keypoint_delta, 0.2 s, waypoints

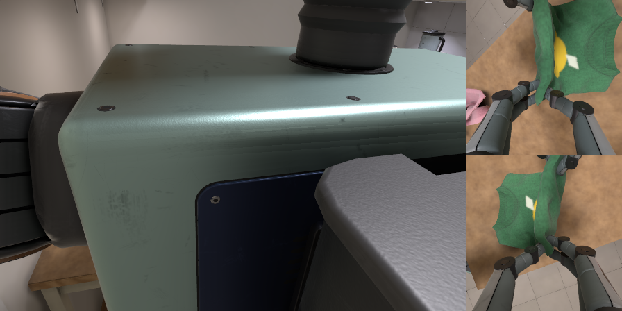R 27 523 778, -32 95 4, 5 -3 100, 0, tips 0 -5 144, 12 11 147, -12 14 144. L -110 523 808, 21 96 20, -36 26 -90, 1, tips 0 5 145, 12 -12 147, -12 -13 145. Base. Camera 632, 3 50 87, 100 -5 0

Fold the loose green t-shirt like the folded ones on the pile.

R500516509503501506502501497t500523485i500476488m500486494 L504517502498497521495497513t500476484i500525488m500515494 B500500500
